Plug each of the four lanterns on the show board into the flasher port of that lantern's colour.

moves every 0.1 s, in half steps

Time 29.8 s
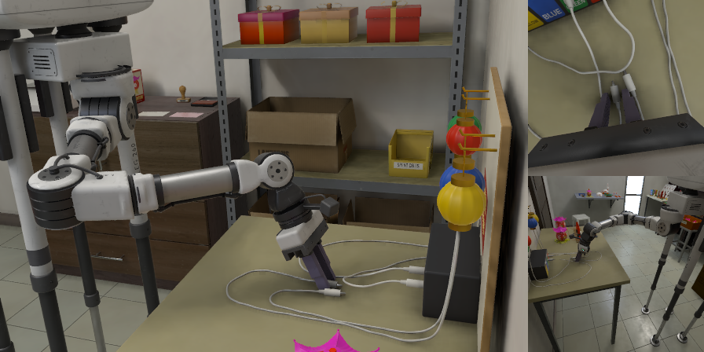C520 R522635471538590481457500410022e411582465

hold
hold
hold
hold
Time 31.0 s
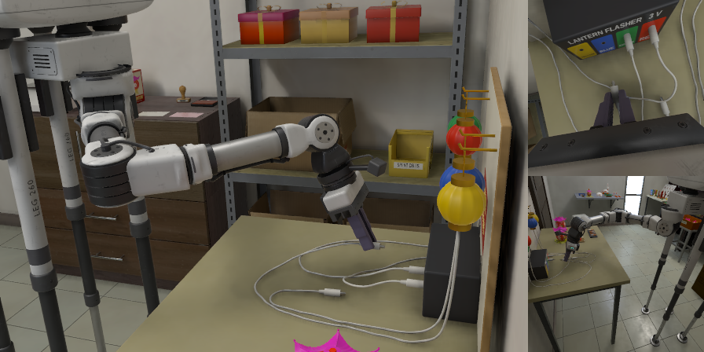C520 R546622481539591484462500407012e433575467

R588506532498494499500
R583516521499494497500
R566522511
R545520503
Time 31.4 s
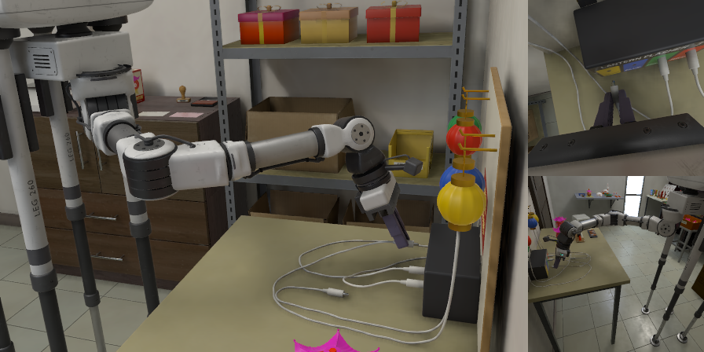C520 R561625485540591486465500406012e449575473

R521514501
R507504500
R500500500
hold
hold
R500500500
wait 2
R503500499
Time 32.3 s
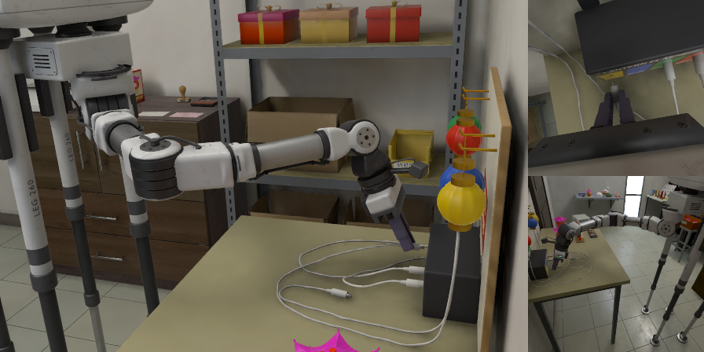C520 R563626485540590485465500406011e451576474

R507498497
R509496496
R510498494
R510500494
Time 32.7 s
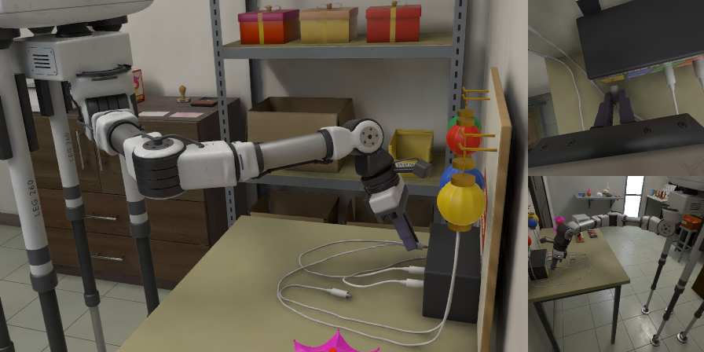C520 R565626485540591485465500406011e453575475

R509500496
R511498497
R512498495
R515498495
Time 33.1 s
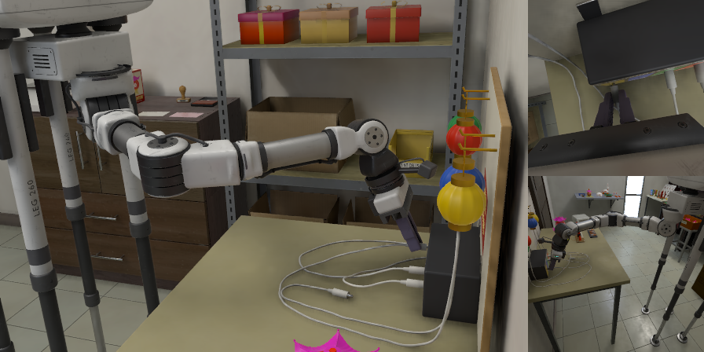C520 R566626484539591486465500406011e455575476

R516498493
R518498492
R520498491
R518498492
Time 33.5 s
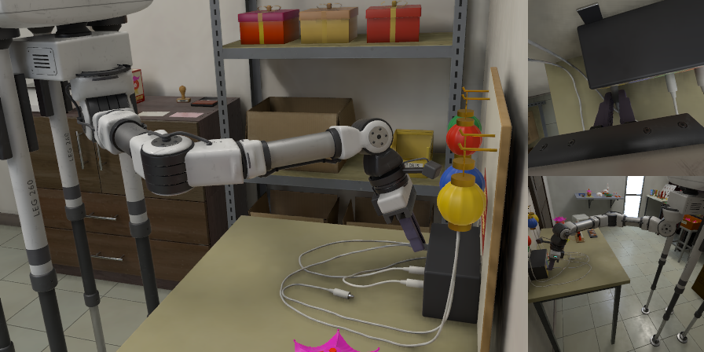C520 R567626484538591486465500406011e456575477

hold
hold
hold
R510498494
